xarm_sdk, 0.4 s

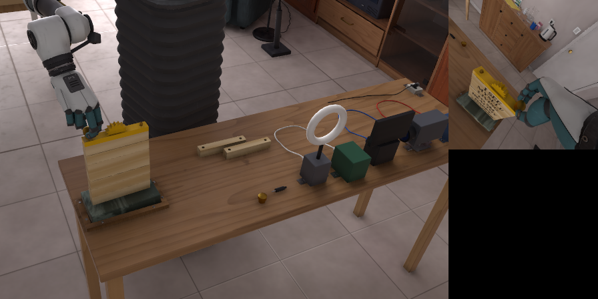R 449 -588 273, -1 0 -100, 100 3 -1, 19, tips 14 31 124, 24 64 126, 6 65 125, -10 40 61, -21 40 55. Base. Camera 1296 -976 968, -55 54 -63, 65 75 8
arm.set_servo_cartesian([449.0, -588.0, 272.8, -179.7, 0.0, 91.6])
arm.set_gripper_position(164)
arm.move_thumb(14.4, 30.9, 124.4)
arm.move_index(24.0, 64.1, 125.8)
arm.move_middle(6.4, 64.6, 125.2)
arm.move_ring(-9.6, 40.0, 60.9)
arm.move_little(-20.8, 40.4, 55.0)
base.move(0.0, 0.0, 0.0)

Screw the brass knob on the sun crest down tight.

arm.set_servo_cartesian([449.5, -588.0, 273.3, -179.8, 0.0, 56.4])
arm.set_gripper_position(35)
arm.move_thumb(16.7, 41.8, 121.4)
arm.move_index(23.1, 56.4, 123.7)
arm.move_middle(6.2, 57.2, 122.3)
arm.move_ring(-9.6, 40.5, 57.4)
arm.move_little(-21.0, 40.5, 52.7)
